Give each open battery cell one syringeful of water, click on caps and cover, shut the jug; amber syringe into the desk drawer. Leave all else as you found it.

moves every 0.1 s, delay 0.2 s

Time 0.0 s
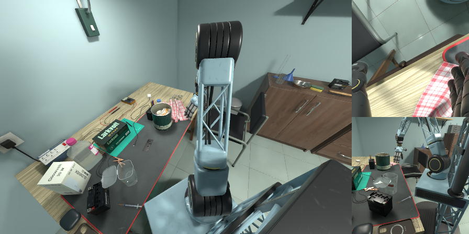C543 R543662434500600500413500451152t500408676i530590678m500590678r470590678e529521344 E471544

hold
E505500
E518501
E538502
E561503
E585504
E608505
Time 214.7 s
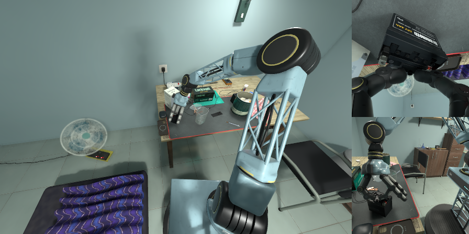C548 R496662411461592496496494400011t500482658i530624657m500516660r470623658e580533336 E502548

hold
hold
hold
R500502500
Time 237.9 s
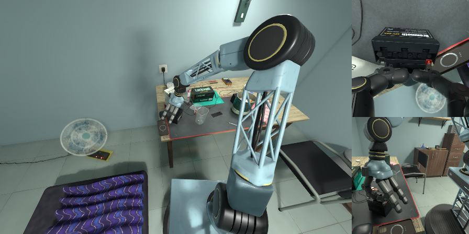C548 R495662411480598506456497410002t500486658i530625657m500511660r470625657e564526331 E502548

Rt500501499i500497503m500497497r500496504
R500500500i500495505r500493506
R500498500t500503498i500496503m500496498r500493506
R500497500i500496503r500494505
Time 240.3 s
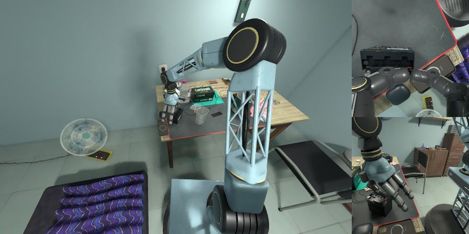C548 R496658401509599486455491411001t500486658i530609669m500511660r470608669e551528335 E502548

R501503500
R502507499
R503510499
R503510499
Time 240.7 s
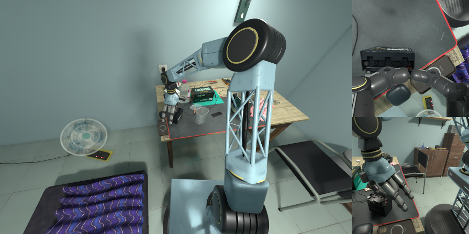C548 R497659401509599486455491411001t500486658i530609669m500511660r470608669e552528335 E502548

R502507500
R501504500
hold
hold
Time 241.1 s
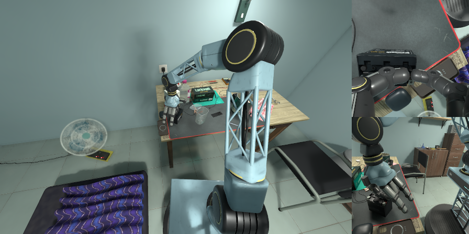C548 R498662401509599486455491411001t500486658i530609669m500511660r470608669e552529336 E502548

hold
hold
hold
hold
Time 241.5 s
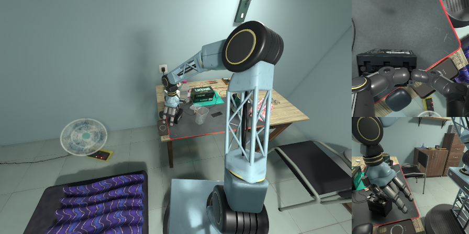C548 R498663401509599486455491411001t500486658i530609669m500511660r470608669e552529336 E502548

hold
R500501500
R499502500
R499502500
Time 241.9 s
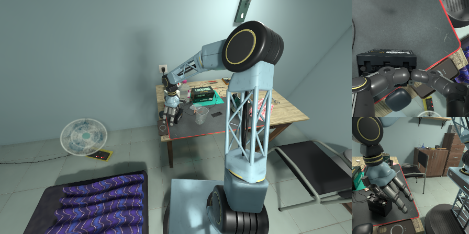C548 R498663401509599486455491411001t500486658i530609669m500511660r470608669e552529336 E502548

R499502501
R500499500
hold
hold
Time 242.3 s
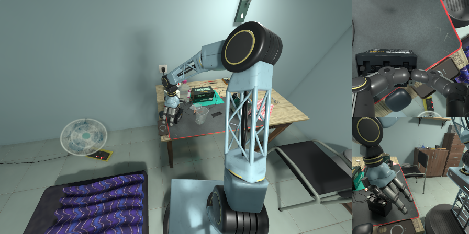C548 R497663401509599486455491411001t500486658i530609669m500511660r470608669e552529337 E502548

hold
hold
hold
R501500500
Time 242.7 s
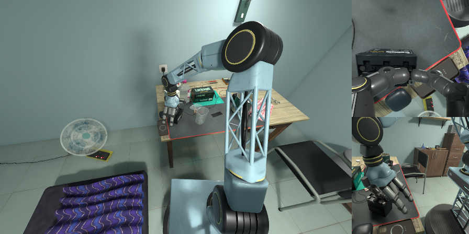C548 R497663401509599486455491411001t500486658i530609669m500511660r470608669e552529336 E502548

R502501499
hold
R502500499500500501500
R502500499501500503500
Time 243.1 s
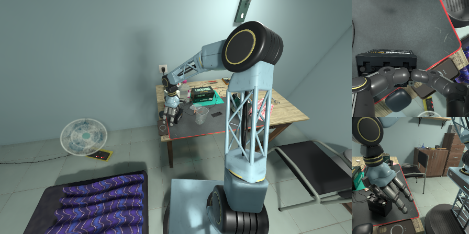C548 R498663401509599486455491411001t500486658i530609669m500511660r470608669e552529336 E502548

R502500499502500504500
R501500499503501504500
R500500500503501505500
R501500500502501505500
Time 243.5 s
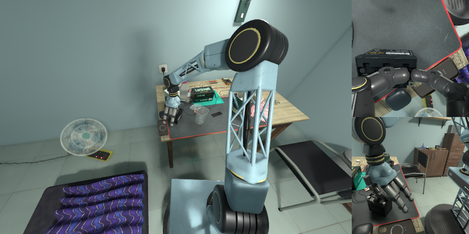C548 R498663401504599488455491411001t500486658i530609669m500511660r470608669e554528335 E502548

R501500500502500505500
hold
R500500500501500502500
hold
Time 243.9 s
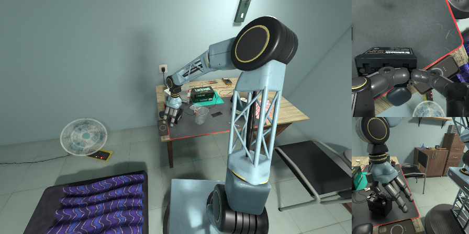C548 R498663401498600491455491411001t500486658i530609669m500511660r470608669e557526333 E502548

hold
hold
hold
hold
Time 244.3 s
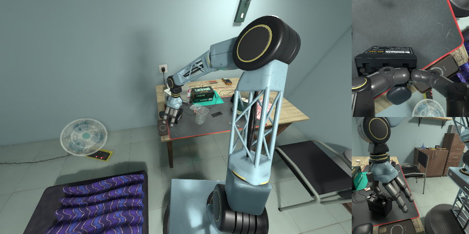C548 R498663401497600491455491411001t500486658i530609669m500511660r470608669e557526332 E502548

hold
Rt500501499m500498499
Rt500500501m500499500
Rt500499500m500501500
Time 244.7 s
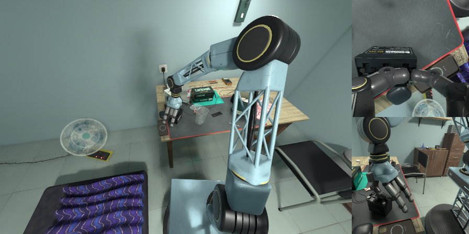C548 R498663401497600491455491411001t500486658i530609669m500511660r470608669e557526333 E502548

hold
Rt500498500m500502500
Rt500498500m500502500
Rt500495500i500503498m500505500r500503498
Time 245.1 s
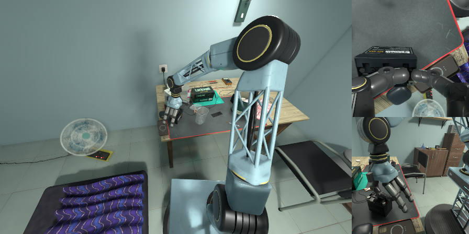C548 R498663401497600491455491411003t500485658i530609669m500512660r470608669e557526333 E502548

Rt500497500i500509494r500509493
Ri500512491r500512491
Ri500511492r500511491
Ri500507494r500508494
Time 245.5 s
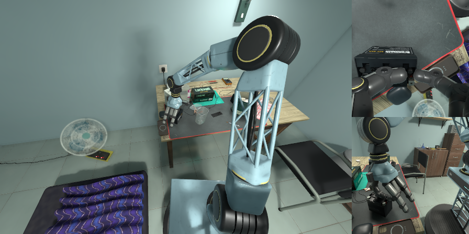C548 R498663401497600491455491411011t500482658i530616664m500516660r470616664e557526333 E502548

Ri500504496r500505496
Rt500499500i500503498
hold
hold
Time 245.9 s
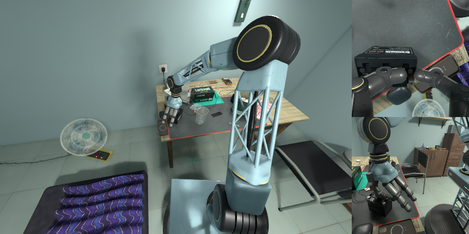C548 R498663401497600491455491411012t500482658i530623658m500517660r470624658e557526333 E502548

hold
hold
hold
hold
